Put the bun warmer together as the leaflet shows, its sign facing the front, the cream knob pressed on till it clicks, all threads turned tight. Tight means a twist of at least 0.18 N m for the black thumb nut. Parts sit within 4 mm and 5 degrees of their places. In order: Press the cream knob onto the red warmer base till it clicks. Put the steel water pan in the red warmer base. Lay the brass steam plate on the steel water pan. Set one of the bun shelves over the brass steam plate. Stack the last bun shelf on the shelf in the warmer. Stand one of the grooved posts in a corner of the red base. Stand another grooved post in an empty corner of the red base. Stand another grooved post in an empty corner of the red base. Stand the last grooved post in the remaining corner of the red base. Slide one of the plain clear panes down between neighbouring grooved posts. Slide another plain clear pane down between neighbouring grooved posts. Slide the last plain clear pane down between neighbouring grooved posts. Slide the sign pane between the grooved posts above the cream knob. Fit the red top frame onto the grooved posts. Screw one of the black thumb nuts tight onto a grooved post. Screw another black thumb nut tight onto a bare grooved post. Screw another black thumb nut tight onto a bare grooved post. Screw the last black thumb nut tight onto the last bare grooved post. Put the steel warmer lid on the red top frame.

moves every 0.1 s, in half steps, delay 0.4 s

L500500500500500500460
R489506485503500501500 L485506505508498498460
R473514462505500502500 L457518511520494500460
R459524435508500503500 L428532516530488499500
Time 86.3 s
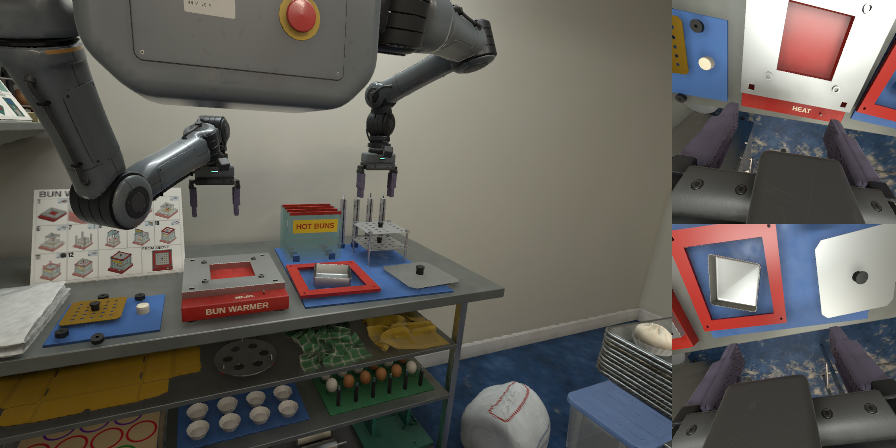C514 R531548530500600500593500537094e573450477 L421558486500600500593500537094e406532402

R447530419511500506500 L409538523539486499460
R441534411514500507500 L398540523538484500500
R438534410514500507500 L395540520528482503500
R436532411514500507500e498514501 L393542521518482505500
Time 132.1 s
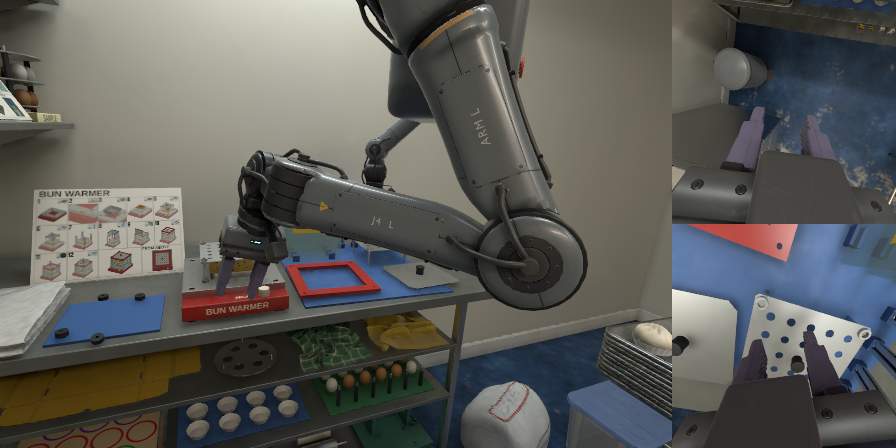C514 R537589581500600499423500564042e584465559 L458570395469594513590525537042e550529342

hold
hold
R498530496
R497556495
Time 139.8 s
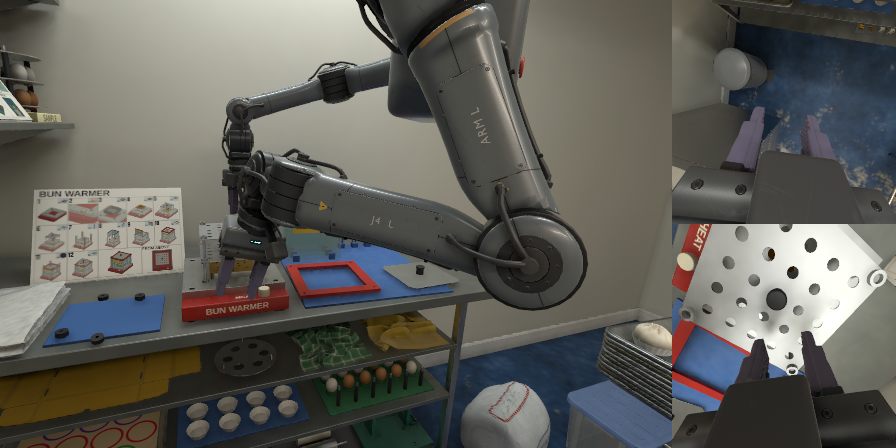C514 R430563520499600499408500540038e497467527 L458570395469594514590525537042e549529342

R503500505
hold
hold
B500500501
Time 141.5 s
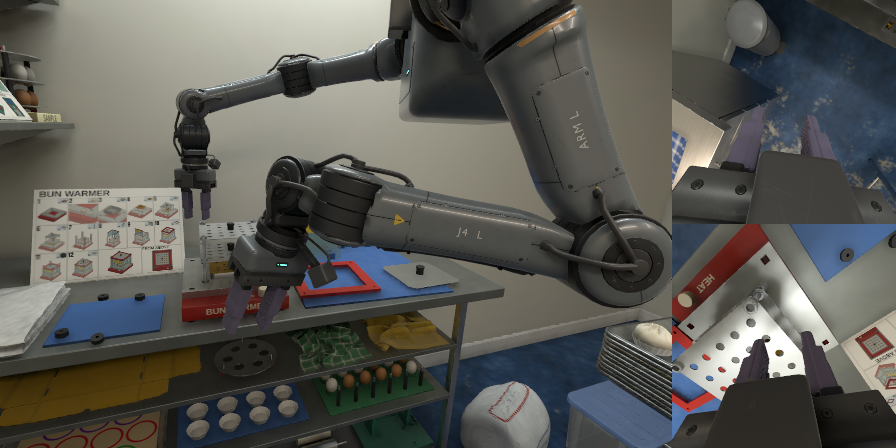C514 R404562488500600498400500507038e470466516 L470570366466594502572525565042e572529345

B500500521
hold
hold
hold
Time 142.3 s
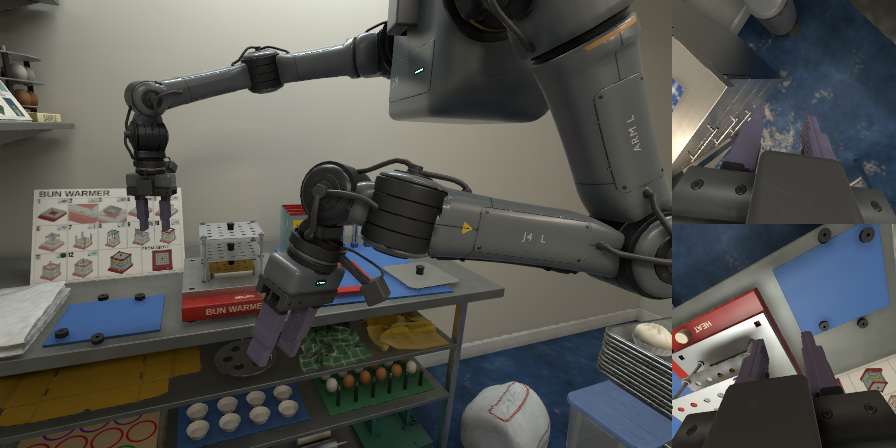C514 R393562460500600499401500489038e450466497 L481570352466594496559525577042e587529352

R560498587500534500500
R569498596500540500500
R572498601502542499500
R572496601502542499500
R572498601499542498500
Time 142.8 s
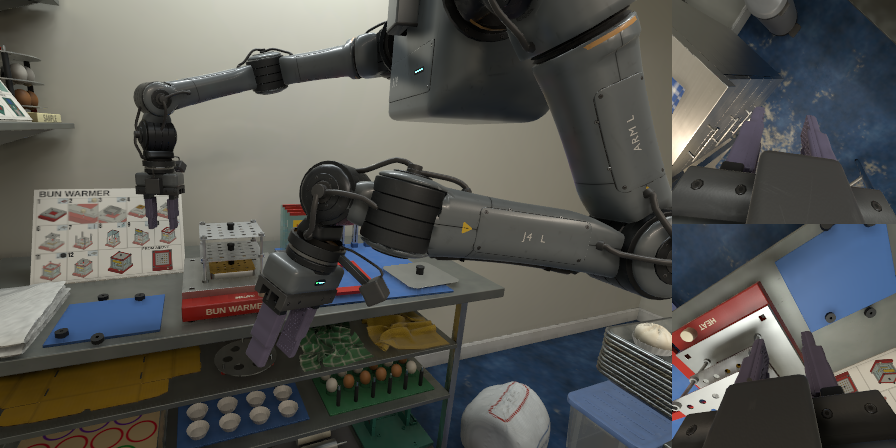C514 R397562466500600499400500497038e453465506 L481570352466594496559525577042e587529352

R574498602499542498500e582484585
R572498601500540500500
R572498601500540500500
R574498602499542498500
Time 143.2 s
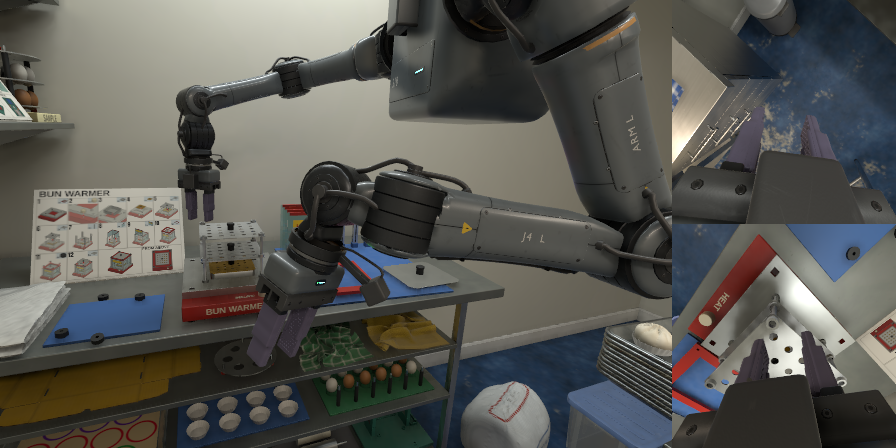C514 R413561488499600499404499528038e467465530 L481570352466594496559525577042e587529352

R572496601499542498500
R572498601501540497500
R572498603502540499500
R574498602500540500500
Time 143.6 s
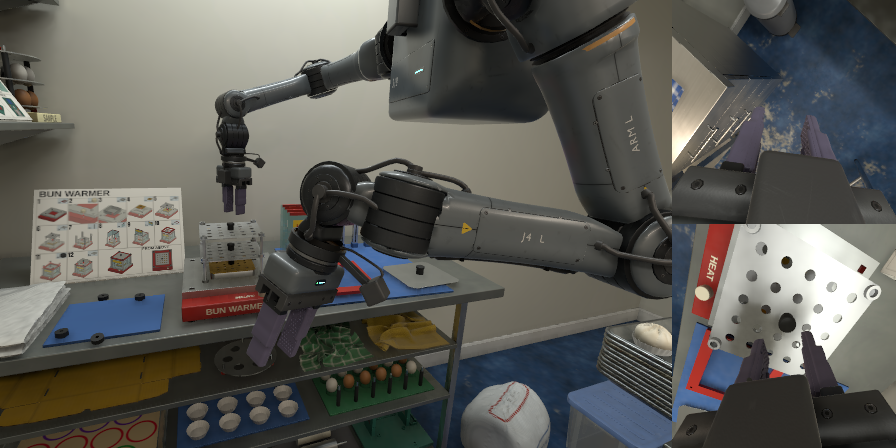C514 R429561511499600499418500557038e486463548 L481570352466594496559525577042e587529352

R573496600500540500500
R572496601502538499500
R572498601500532500500
R572498601500520500500
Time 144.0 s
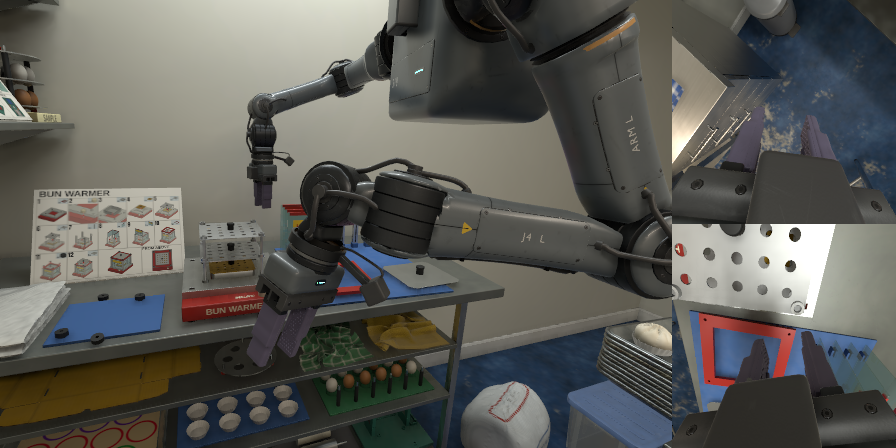C514 R445560534500600500440500580038e507459558 L481570352466594496559525577042e587529352

R572498601e563488503
R572496601e556492498
R572496601e547488498
R572498603e536488496
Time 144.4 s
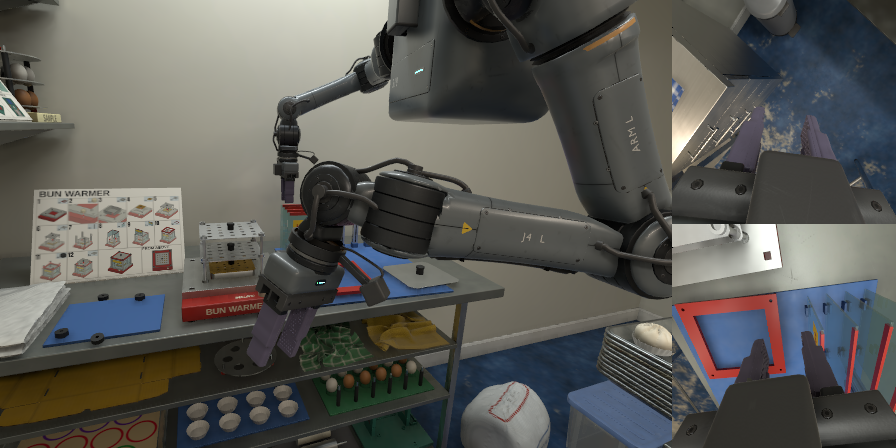C514 R461559556500600500465500594038e526455561 L481570352466594496559525577042e587529352

R572498601e522492496
R574496602e516496497
R572496601
R572498601
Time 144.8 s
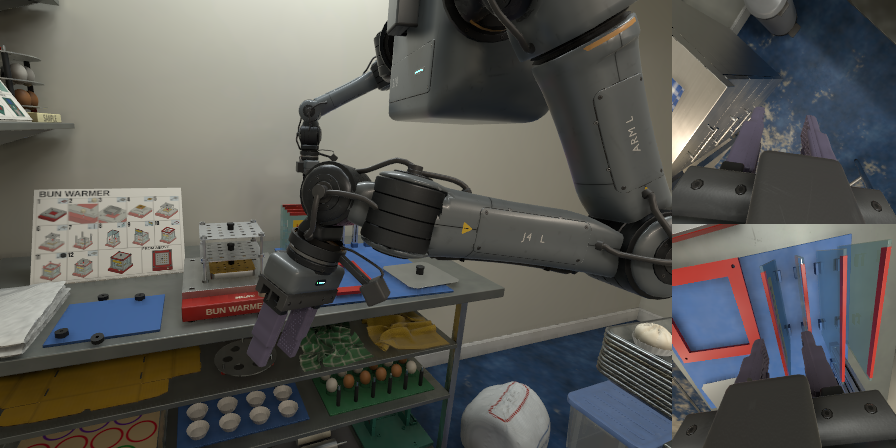C514 R478559579500600500468500595038e539452561 L481570352466594496559525577042e587529352

R567500597
R555504576
R536508549
R516508525
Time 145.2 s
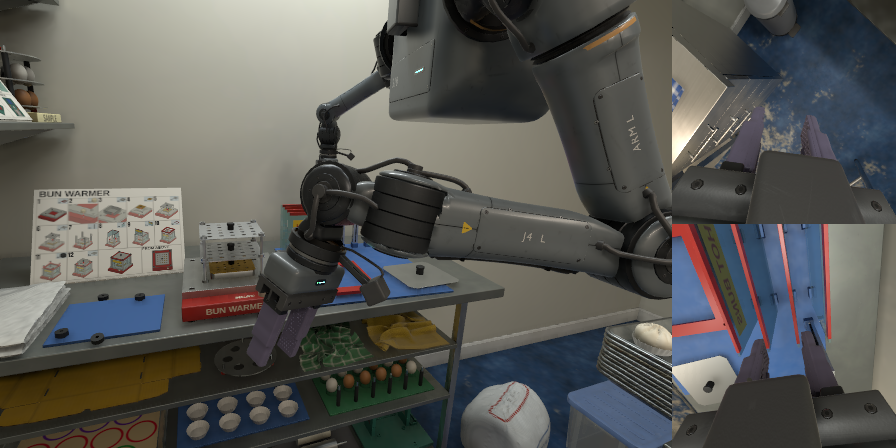C514 R494558601500600499468501595038e543450561 L481570352466594496559525577042e587529352

hold
R500500500
hold
R502502499
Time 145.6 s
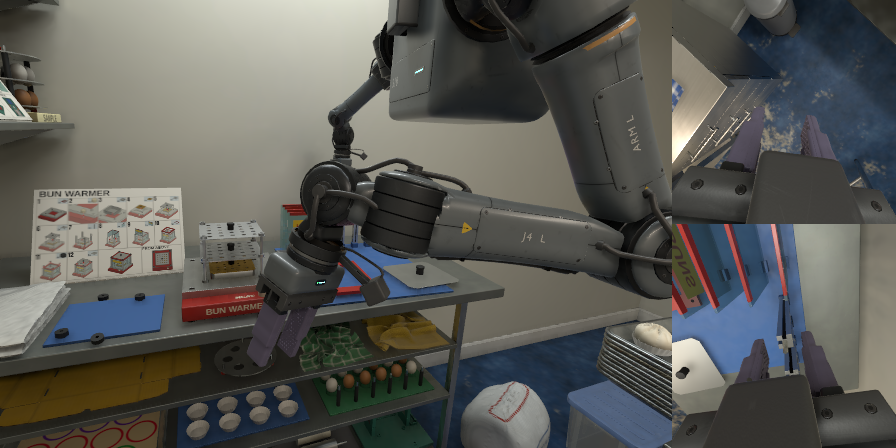C514 R506559618500600499467500595038e538451561 L481570352466594496559525577042e587529352

R508516494500496500500
R515530491500492500500
R512540492
R504546498
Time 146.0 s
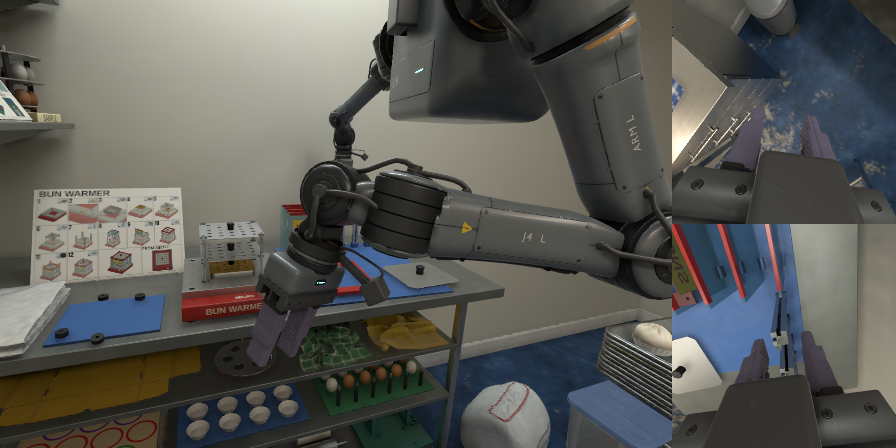C514 R506559619500600500467500595038e538452561 L481570352466594496559525577042e587529352

R498542501
R500532500500500500462
R500520500
R500508500
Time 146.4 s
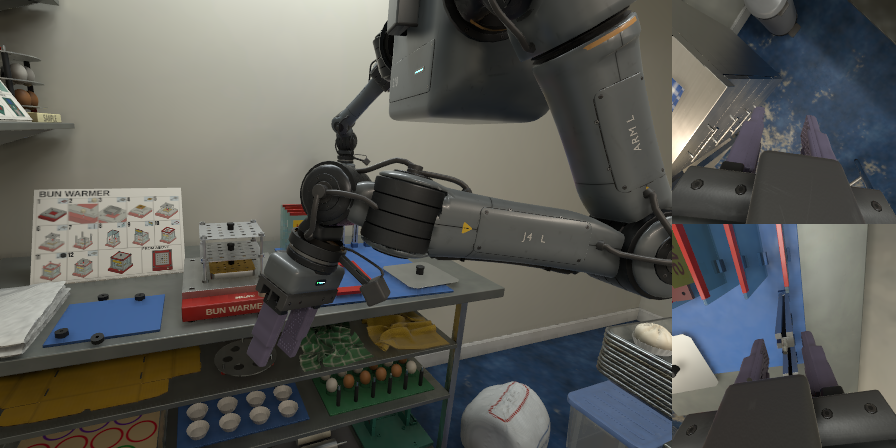C514 R509565618500600500464500593038e538453561 L481570352466594496559525577042e587529352

R500502500
hold
hold
hold
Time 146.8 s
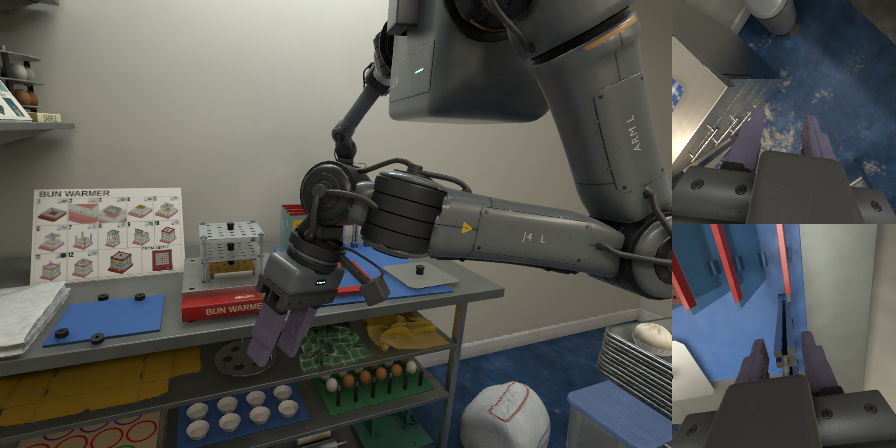C514 R509572618500600500464500593038e533456561 L481570352466594496559525577042e587529352

hold
hold
R500478500
R500454500
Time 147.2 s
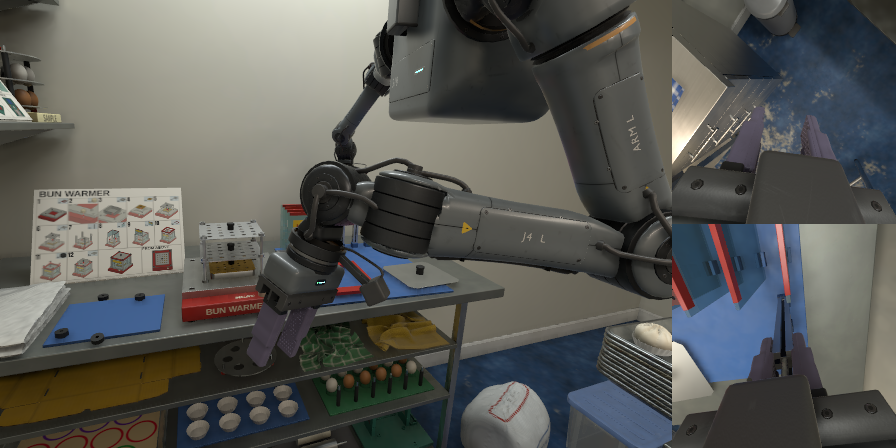C514 R509573618500600500464500593020e533456561 L481570352466594496559525577042e587529352

R501446502
R500454500
R500474500
R500492500
hold
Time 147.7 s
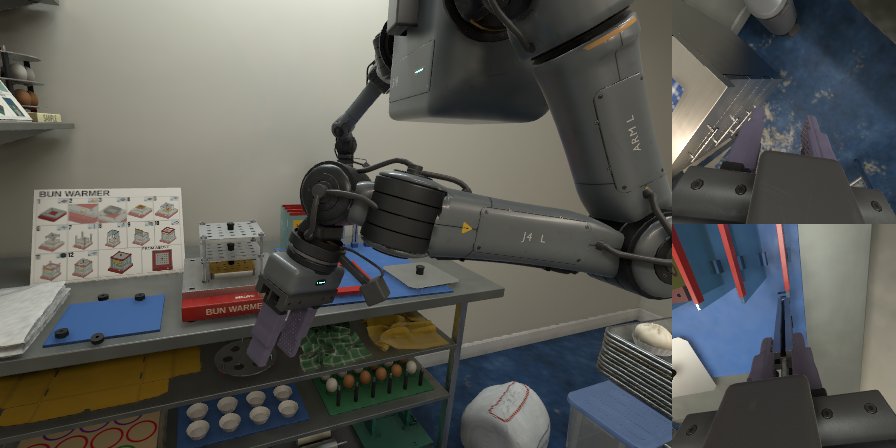C514 R509566618500600500464500593019e536454561 L481570352466594496559525577042e587529352

hold
R500498500
R500488500e503496501 L500490500e500490500
R500472500e502480499 L500472500e500472500
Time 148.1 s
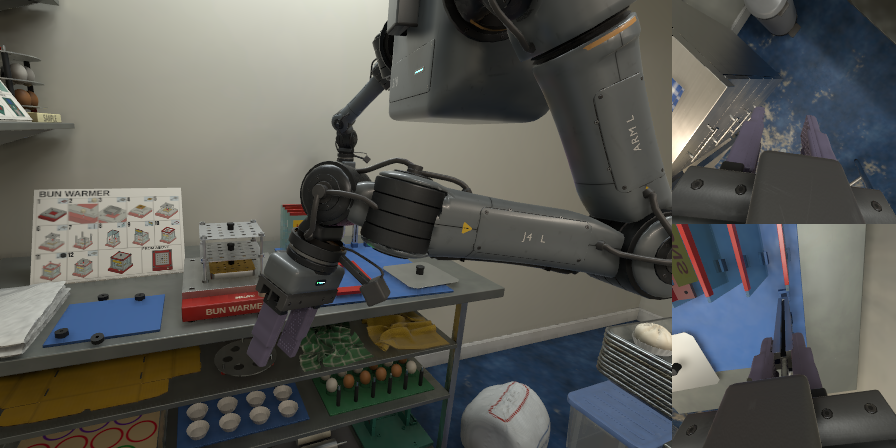C514 R509561618500600500464500593019e539451561 L481570352466594496559525577042e587529352

R501460502e500462500 L500460500e500460500
R501456502e498456501 L500456500e499458503
R500460500e498460501 L500462500e500458496
R498472501e498472501 L498474501e501468493
L500490500e500488496
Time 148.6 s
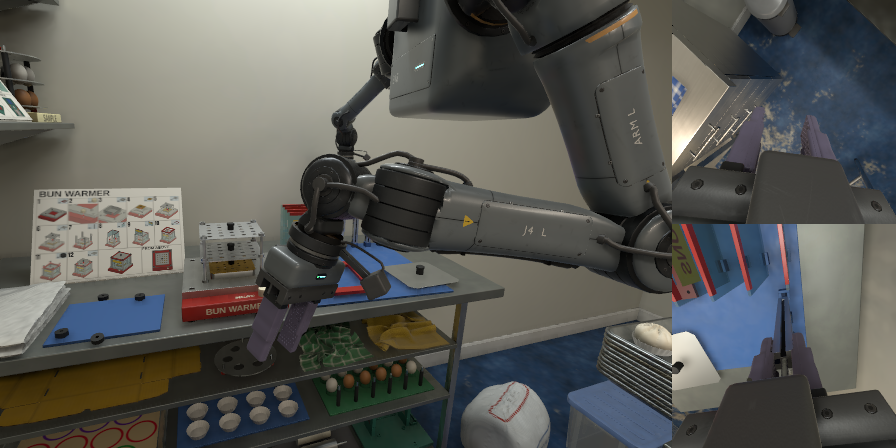C514 R508558618500600500464500593019e540449561 L481567352466594496559525577042e587526352

hold
hold
hold
hold
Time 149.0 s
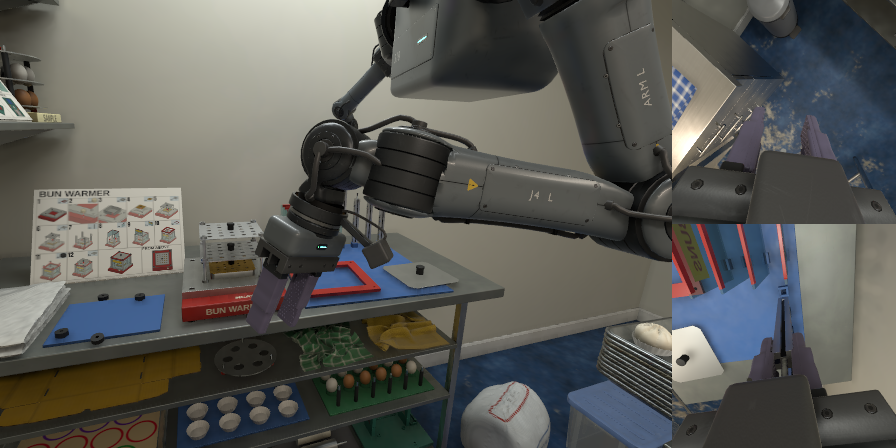C514 R509550618500600500464500593019e539441561 L481558352466594496559525577042e587518351

R508500465
R514498427
R519498398
R516500384498498501500
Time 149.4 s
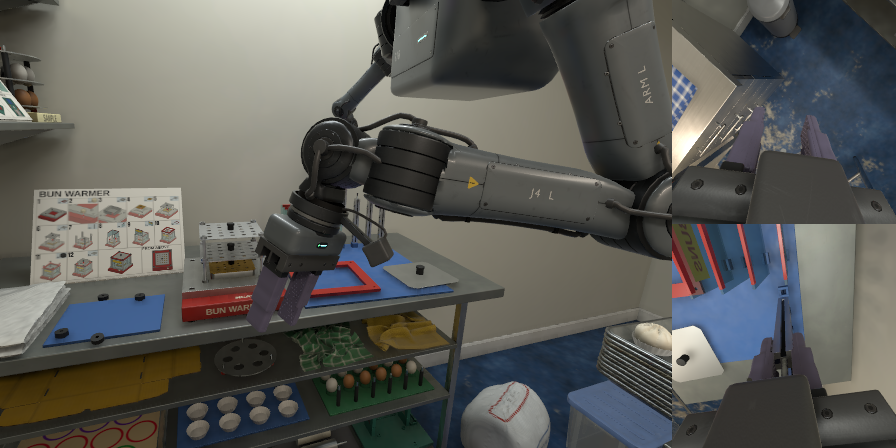C514 R508550618500600500464500593019e539441561 L481558352466594496559525577042e587518352

R513500377498490501500e573482477
R510500374497480499500 Le500500500
R504502372497462499500
R500500377498446501500
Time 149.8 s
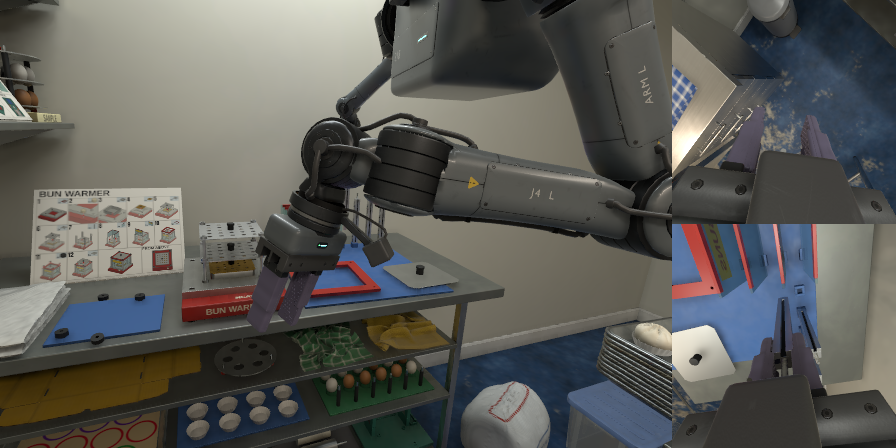C514 R511550604500600500464500593019e552436559 L481558352466594496559525577042e587518352

R494500379498434501500
R489502382498426501500e496486500
R480500386498424501500e481496507
R475500390500426500500e467502513
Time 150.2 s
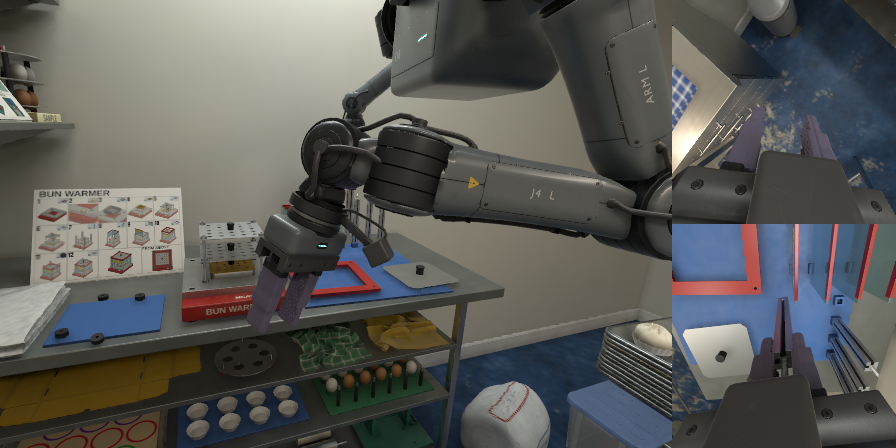C514 R513550577500600500449500586019e565432554 L481558352466594496559525577042e587518352

R471500395500426500500e451510518
R467500401497426499500e439520522
R458500405497426499500e430530524
R452500407498424501500e414538523
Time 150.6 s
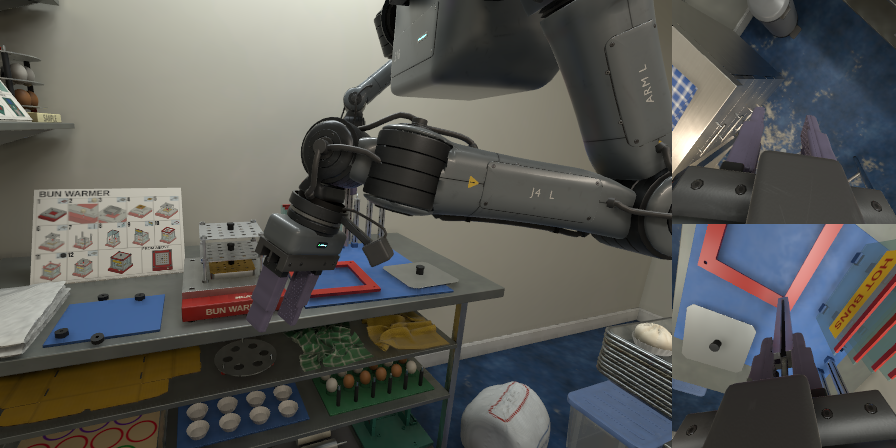C514 R511551551500600500412500548019e564429554 L481558352466594496559525577042e587518351

R445500411498426501500e398542519
R441500415498426501500e388548515
R436500420500426500500
R430500422501426502500
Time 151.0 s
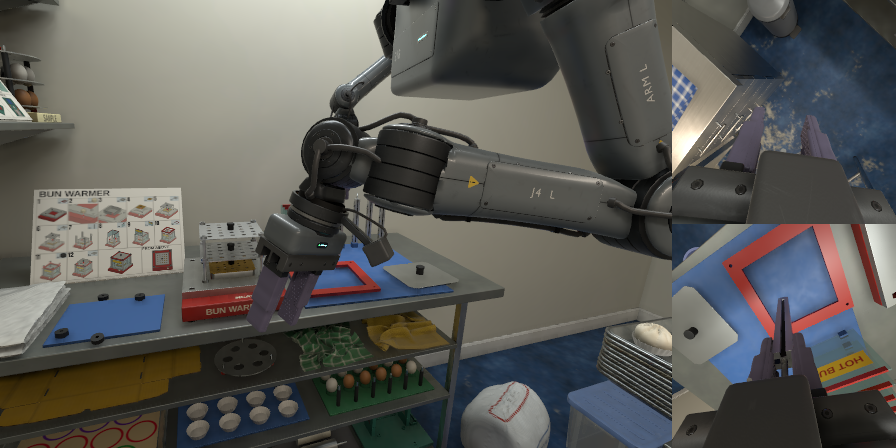C514 R503551528500600499400500492019e551433559 L481558352466594496559525577042e587518351

R423500425499426503500
R419500432498426501500
R415500436500426500500
R408500439500426500500e391526451
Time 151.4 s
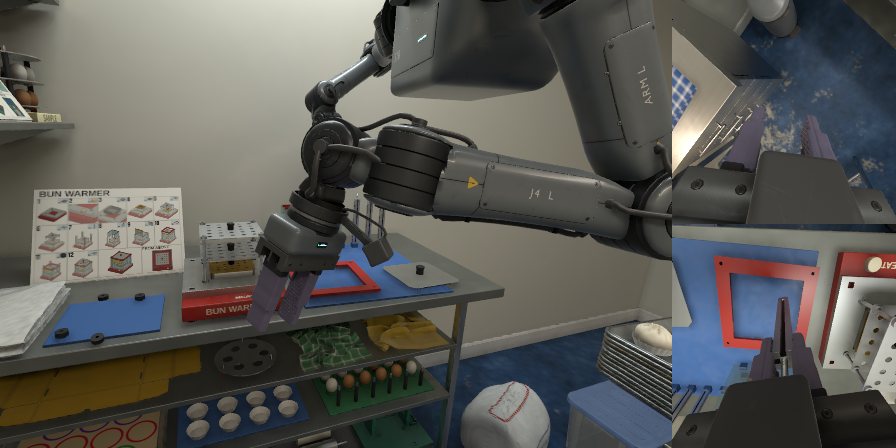C514 R490551509501600499421500438019e527443561 L481558352466594496559525577042e587518351

R398500442500426500500e394516444
R393500446501428502500
R390500450499438503500
R386500454499450503500
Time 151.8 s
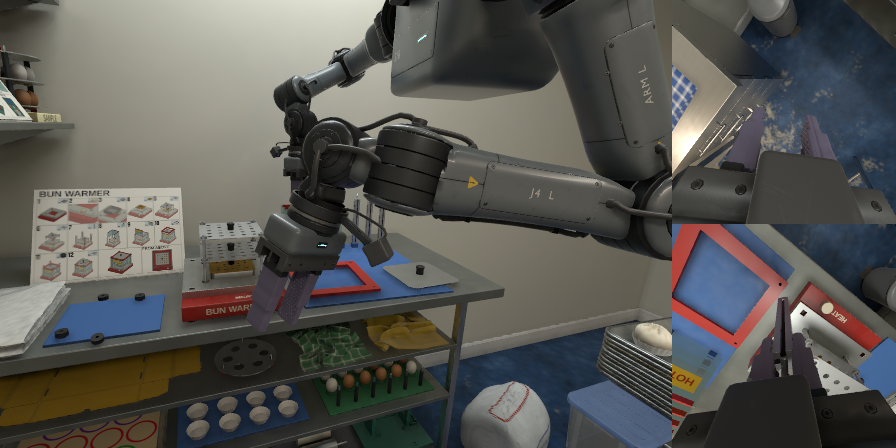C514 R473551494500600499468499405019e501453555 L481558352466594496559525577042e587518351

R380500461500468500500
R378500466500484500500
R380500470e440498429
R385500472499498503500e443494425
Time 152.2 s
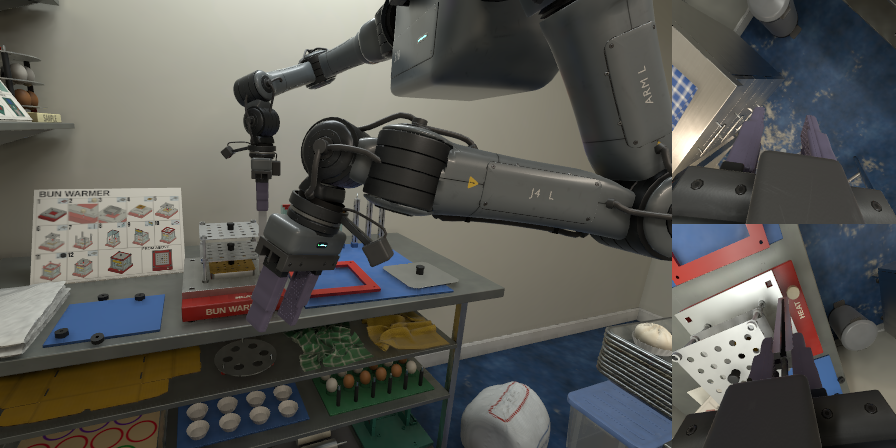C514 R449552481501600500520500402019e480456542 L481558352466594496559525577042e587518351

R414508481
R447516490501500502500
R477514498
hold
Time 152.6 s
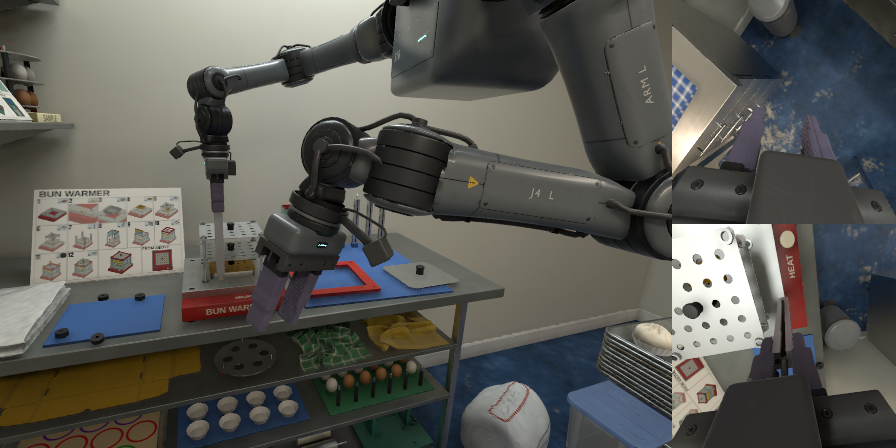C514 R423552473501600500536499407019e465457526 L481558352466594496559525577042e587518351

hold
hold
R500500500
R499504503
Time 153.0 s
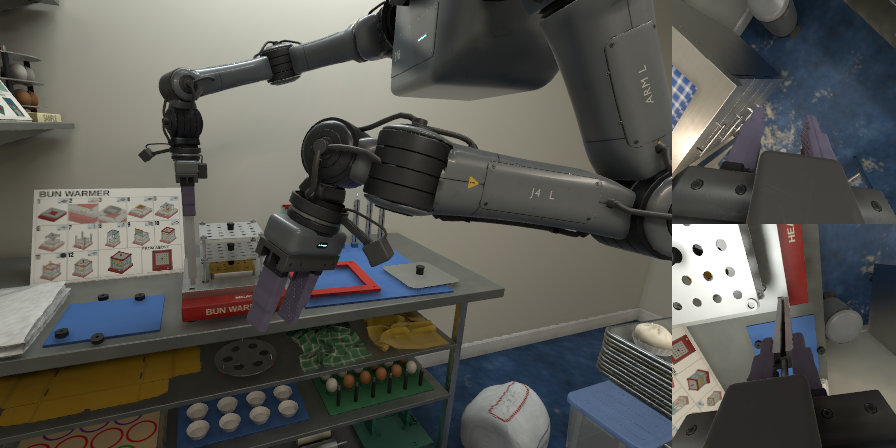C514 R409554470500600500537499407019e459458516 L481558352466594496559525577042e587518351

R497508504
R497510504
R497508504
R498508505
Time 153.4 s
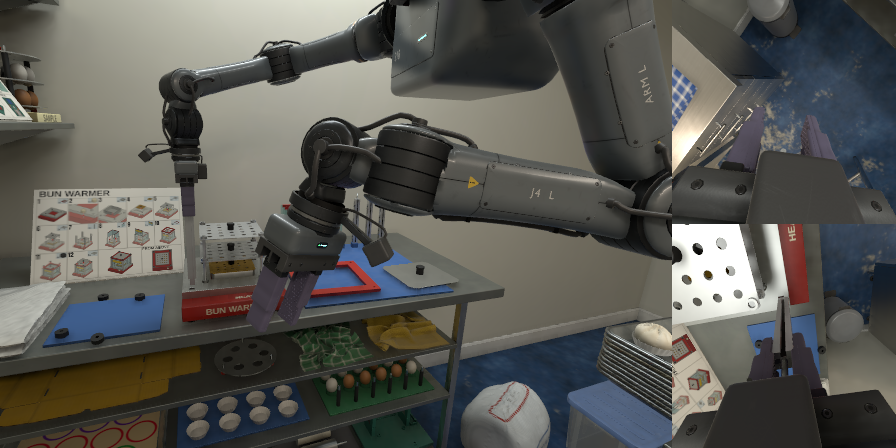C514 R409554470500600500536500407019e459458517 L481558352466594496559525577042e587518351

R497510504
R498512501
R500510500
R501510502
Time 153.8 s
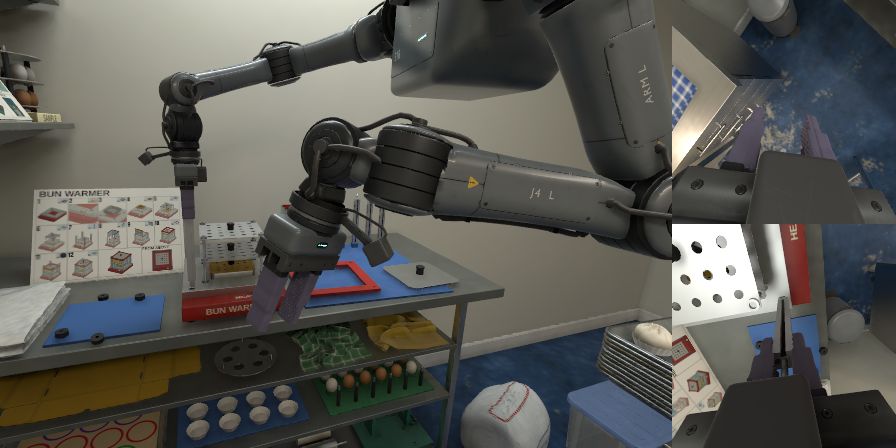C514 R409556471500600500536500407019e459459516 L481558352466594496559525577042e587518351

R501510502
R500510500
R500510500
R500510500
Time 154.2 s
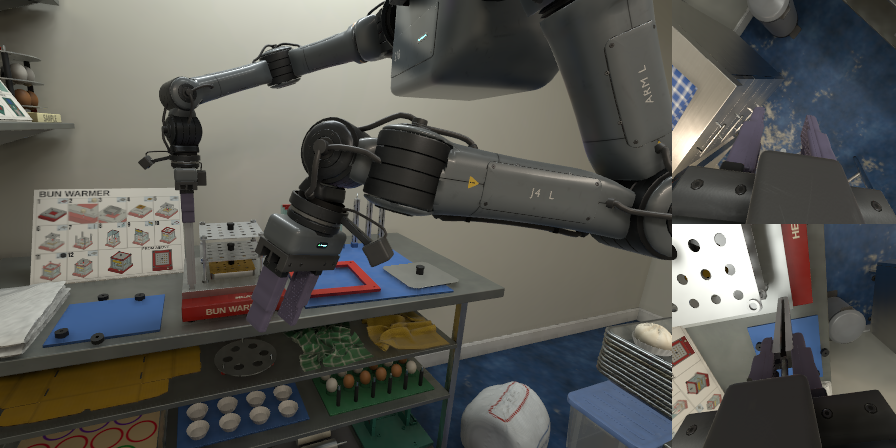C514 R408559471500600500536500407019e459460516 L481558352466594496559525577042e587518351

R500510500
R500508500
R500504500
hold
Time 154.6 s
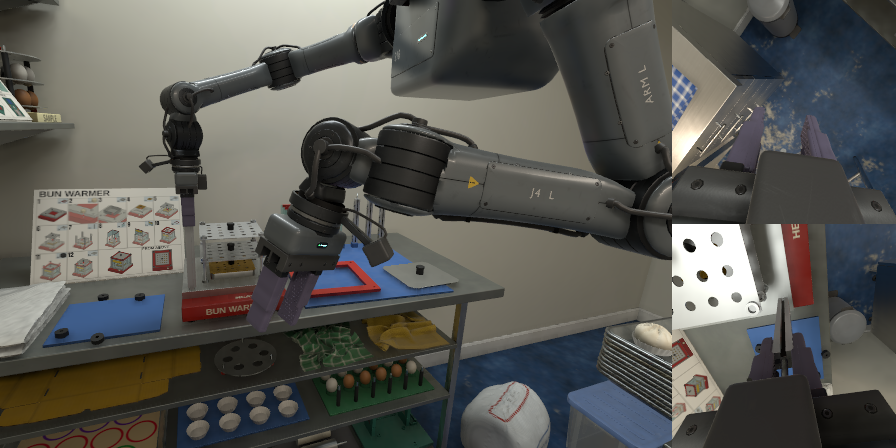C514 R409561471500600500536500407019e459461515 L481558352466594496559525577042e587518351

R500500500500500500500
hold
hold
hold
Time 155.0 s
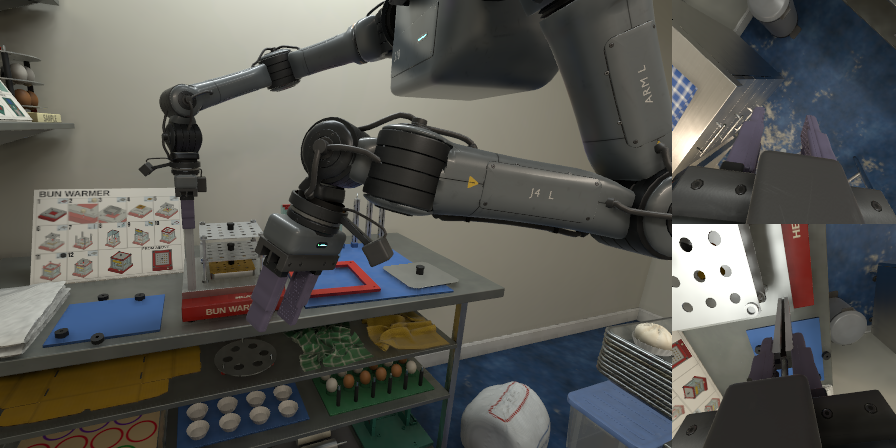C514 R408562471500600500536500407019e458462514 L481558352466594496559525577042e587518351

hold
hold
R503500501500500500535
hold
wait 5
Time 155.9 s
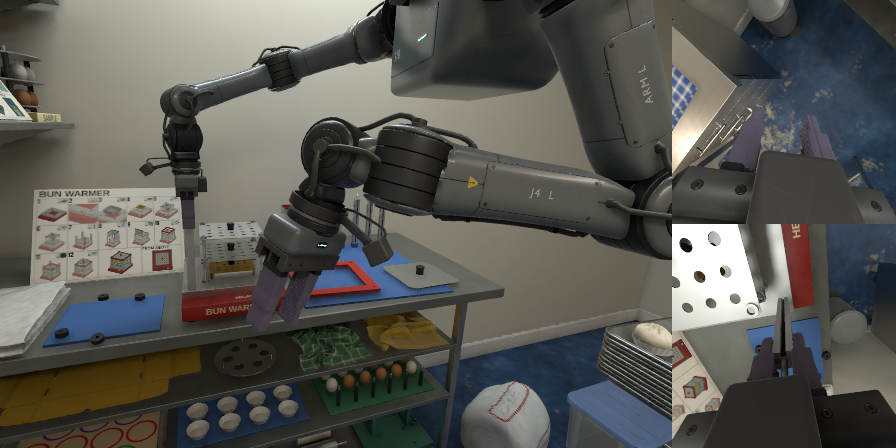C514 R409562471500600500536500407019e459462515 L481558352466594496559525577042e587518351

hold
hold
R501476502
R504442503
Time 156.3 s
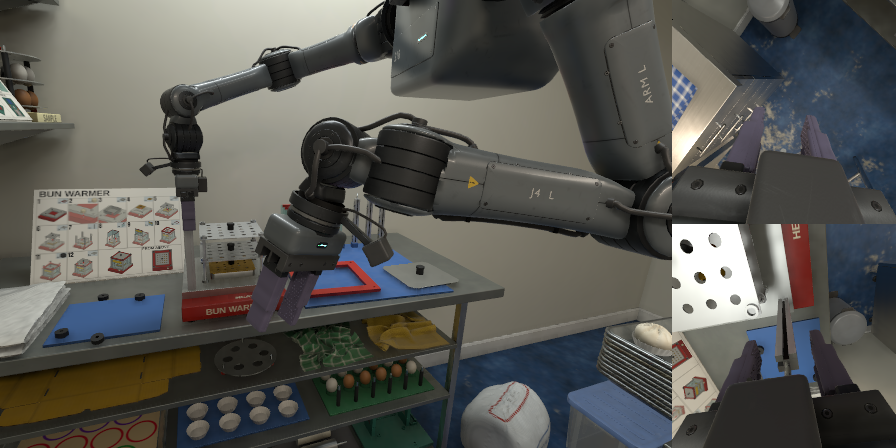C514 R409563471500600500536499407054e459462515 L481558352466594496559525577042e587518351

R515430508500510504500
R532440516497526508500
R551464529497544512500
R564486538498560519484
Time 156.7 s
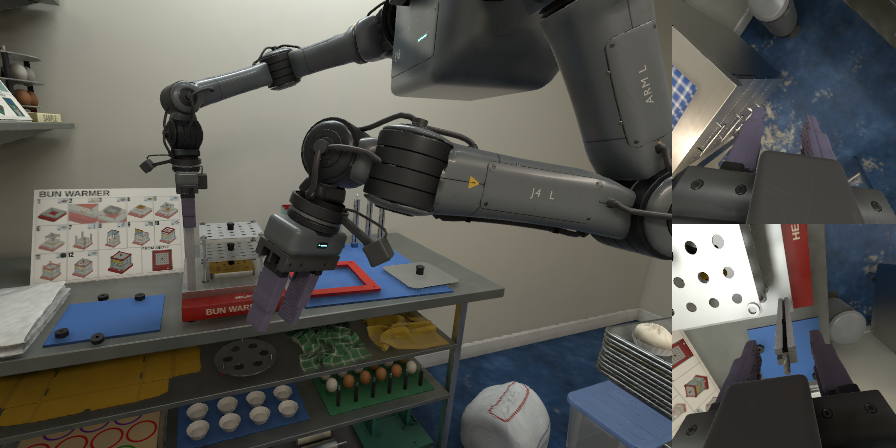C514 R409559472500600500536499407054e459461515 L481558352466594496559525577042e587518351

R569500545497568521500
R568504550495570522500
R563504559496570524500
R560504562498570523500
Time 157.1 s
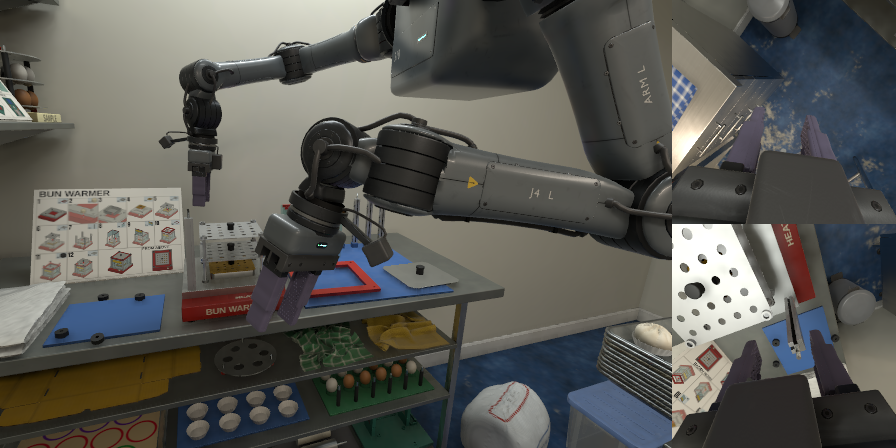C514 R417548476492600499512500401054e466456528 L481558352466594496559525577042e587518352

R555504567498572523500
R551504571498572523500
R547504577498570523500
R545502583498572523500
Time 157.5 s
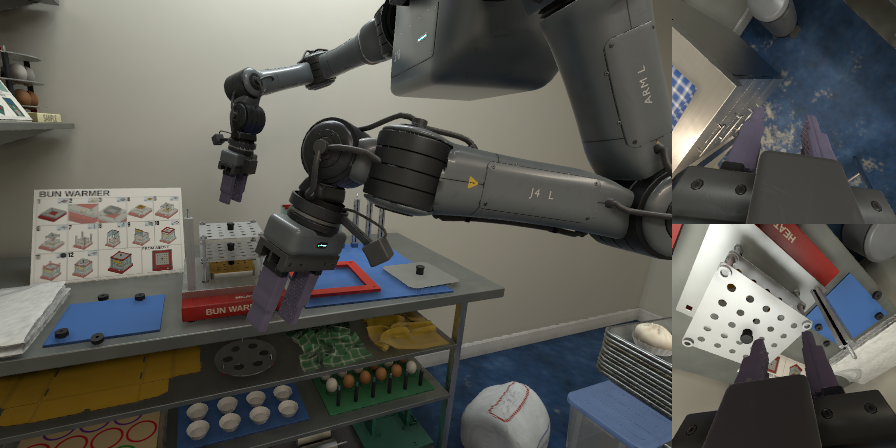C514 R432548489475597505460495409038e482457544 L481558352466594496559525577042e587518352

R544502585499572521500
R542504586499572516500
R541506589497574512500
R541506591495574509500
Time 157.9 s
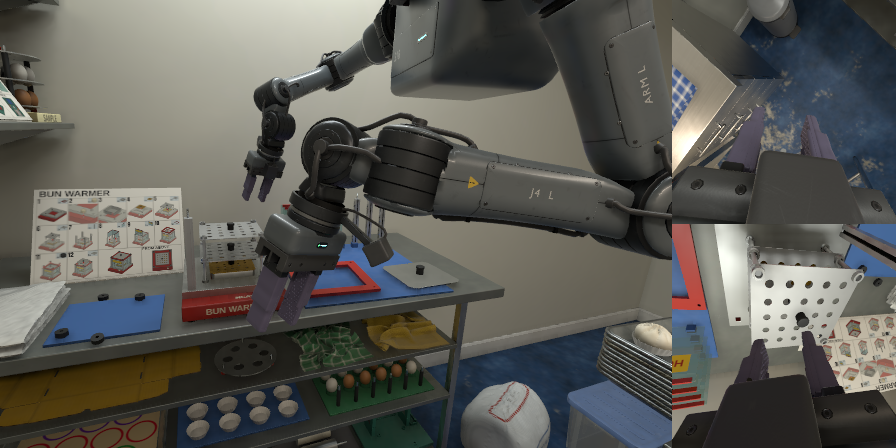C514 R443549505464591520420482443038e495456552 L481558352466594496559525577042e587518352

R539504592494574507500
R540504594494574507500
R537506593494574507500
R537506593494574507500
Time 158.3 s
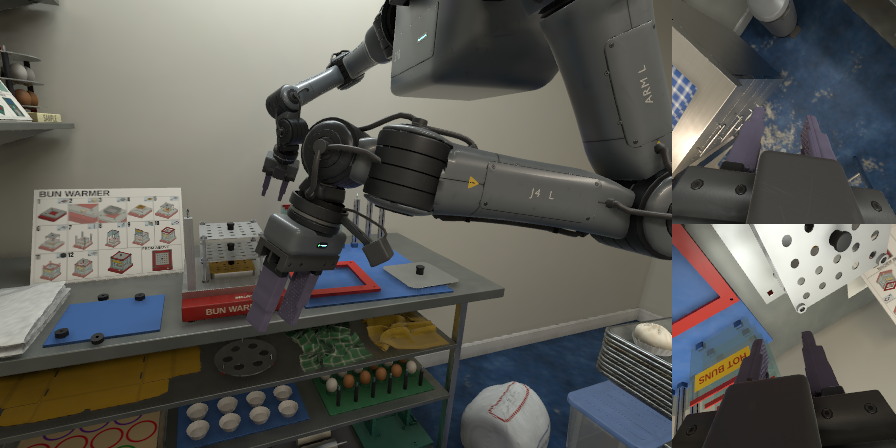C514 R453550524470588537405470494038e504454556 L481558352466594496559525577042e587518352

R537506593494574507500
R539506592494574507500
R540504594496572506500
R539504599495566504500
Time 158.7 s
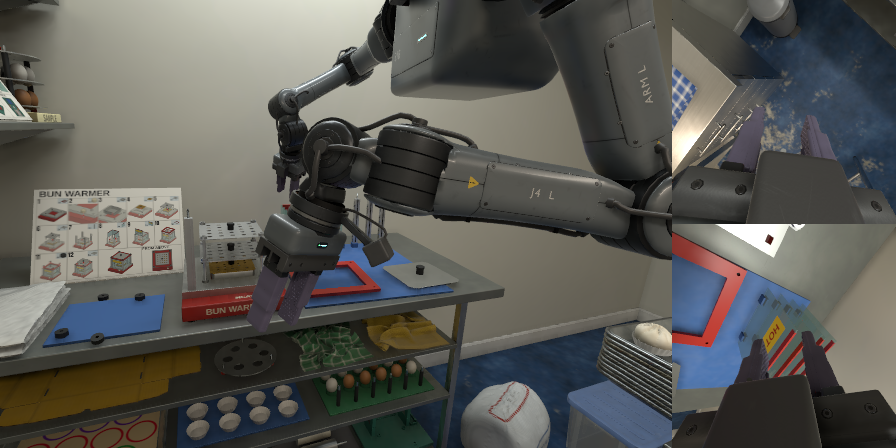C514 R461551545489589545419466547038e510450558 L481558352466594496559525577042e587518352

R542506604498546501500
R549506610502520495500
R556506611499504489500e529492504 Le499500498
R560506609491500486500
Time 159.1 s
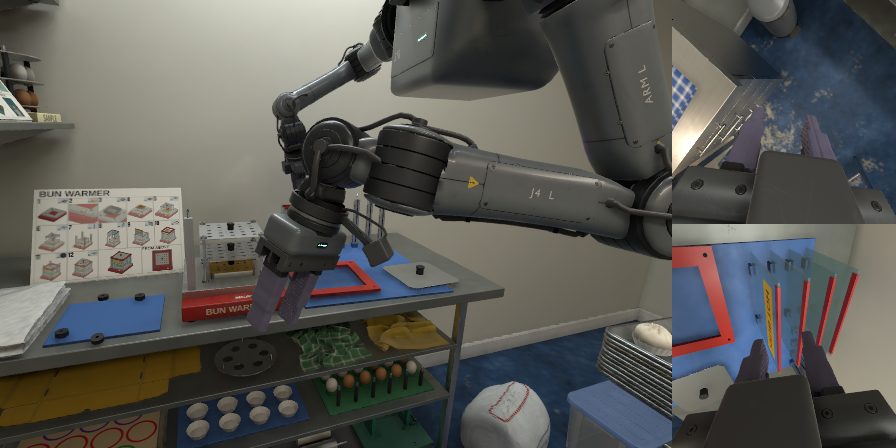C514 R470552566510590542458466584038e517447560 L481558352466594496559525577042e587518352

R565506602485500487500
R576506597482500486500
R584506589482500489500
R591506581479500492500
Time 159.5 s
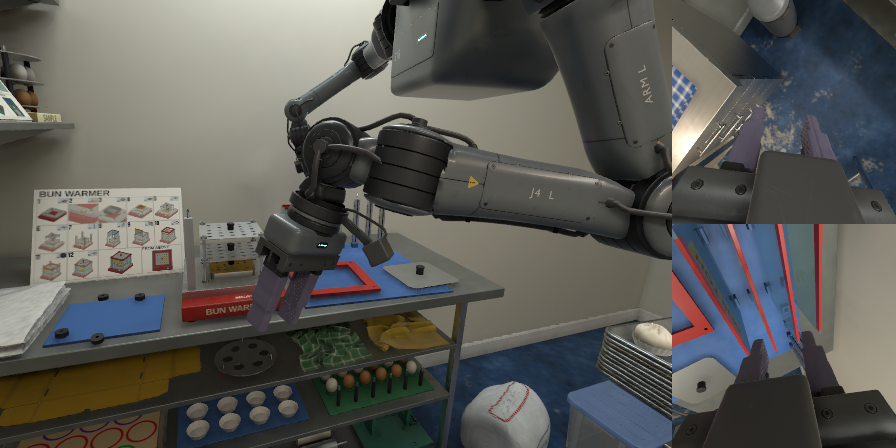C514 R481554590521590538470469590038e522444561 L481558352466594496559525577042e587518352

R601506570480500494500
R603506560480498496500
R587510545486498498500
R560514529490500498500
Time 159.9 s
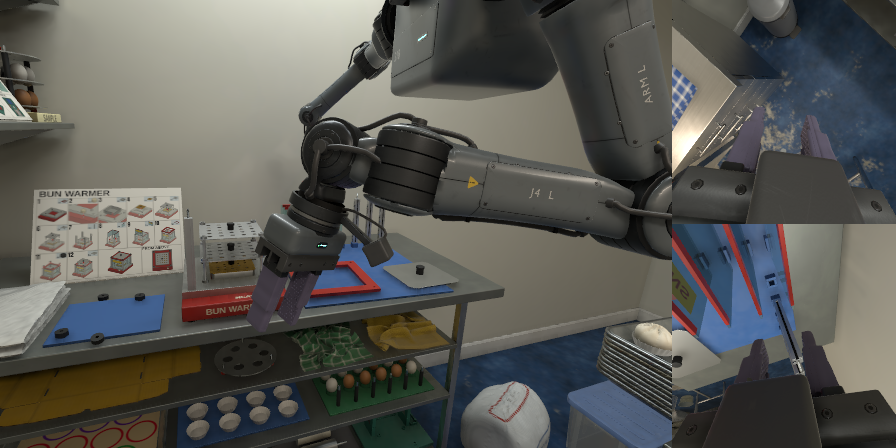C514 R499555611530592525468485594038e524444561 L481558352466594496559525577042e587518352

R533512513
R511506504498500501500
hold
hold
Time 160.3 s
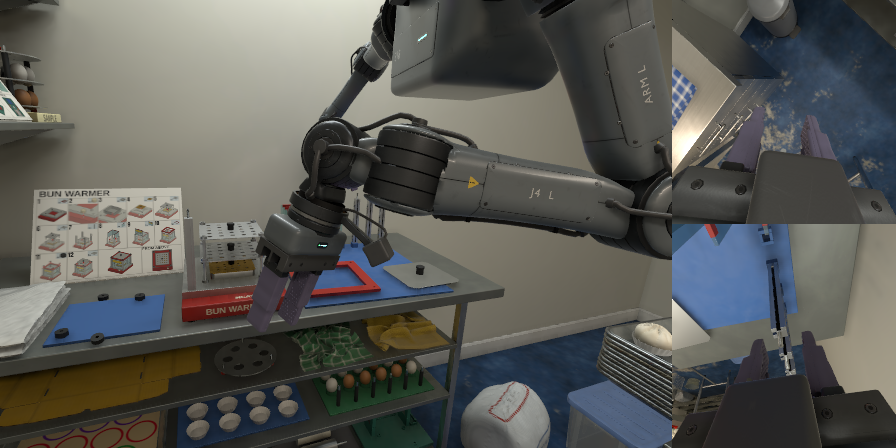C514 R519557623532594513467499594038e523445561 L481558352466594496559525577042e587518352

hold
R500500500
R502504499
R510518493
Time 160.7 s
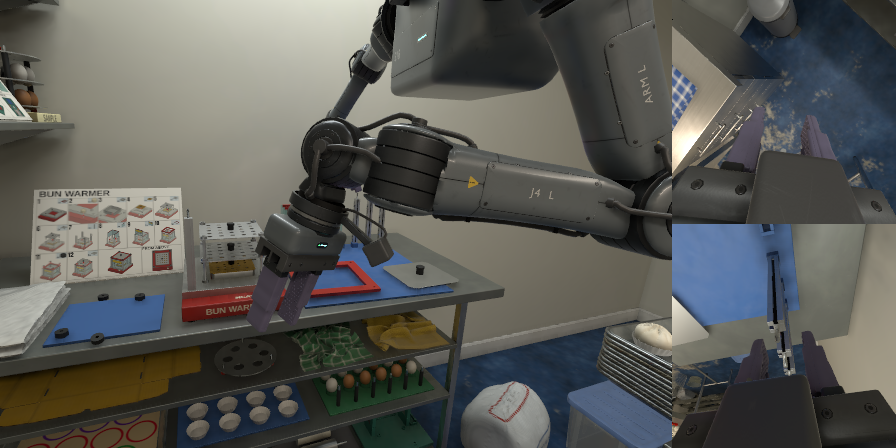C514 R522558625532594511467500594038e522447561 L481558352466594496559525577042e587518351

R513534490500498500500
R508544494
R501546497
R499540498
R500530500500500500462
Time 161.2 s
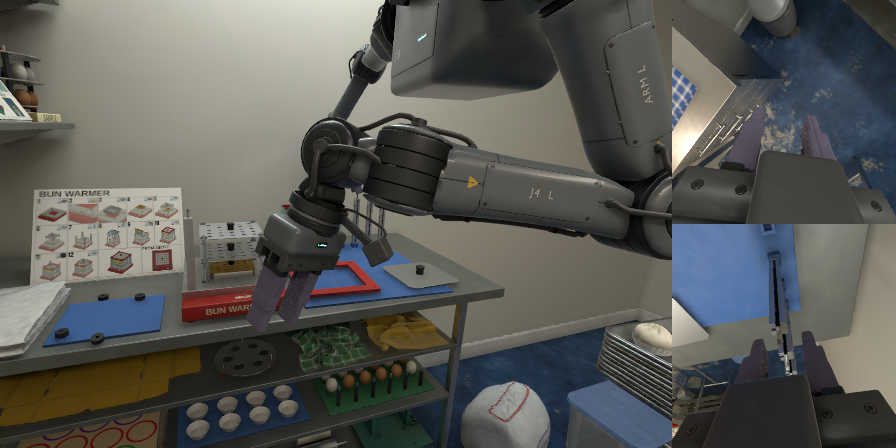C514 R523561624532594511467500594038e522447561 L481558352466594496559525577042e587518351

R501516502
R501506502
hold
hold
